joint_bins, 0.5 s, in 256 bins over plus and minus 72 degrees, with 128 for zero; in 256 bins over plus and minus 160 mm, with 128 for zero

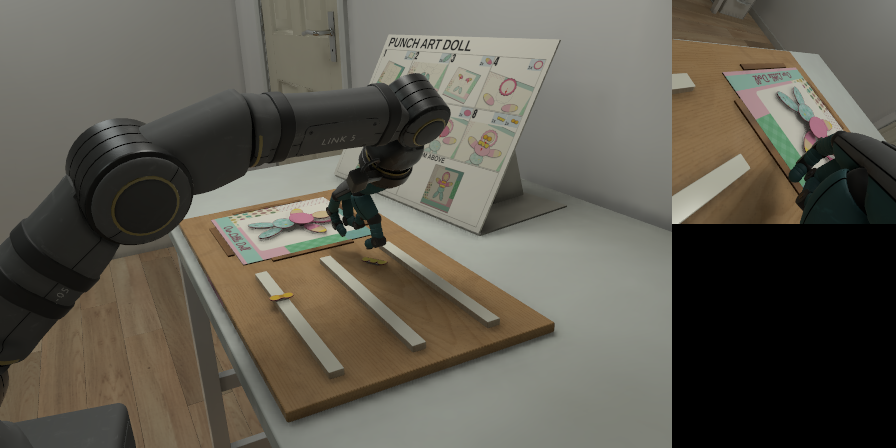R joints -1 42 25 54 21 88 -94, 499 217 815, 0 0 -100, -39 92 0, 30, tips 13 10 91, 13 69 92, 5 36 62. Torso joints 298. Camera 334 -497 1129, 18 91 -36, 97 -22 -7

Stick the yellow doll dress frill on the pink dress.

126 139 128 111 124 141 120 91 128 129 128 128 127 128 128 128 128 128
